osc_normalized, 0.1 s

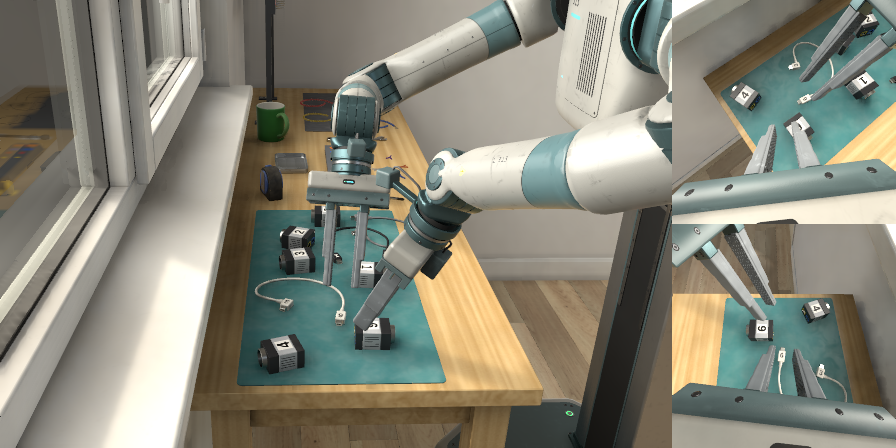R 533 198 72, 9 49 -87, 98 -17 0, 32. L 498 295 71, 37 -25 -89, -50 -87 3, 29. Base. Camera 606 1150 611, -6 -91 -42, -100 5 3

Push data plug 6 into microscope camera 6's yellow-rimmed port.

[0.002, -0.001, -0.019, 0.000, 0.000, 0.000, 0.50, -0.029, -0.038, 0.000, 0.003, -0.027, 0.176, 0.42, 0.000, 0.000, 0.000]
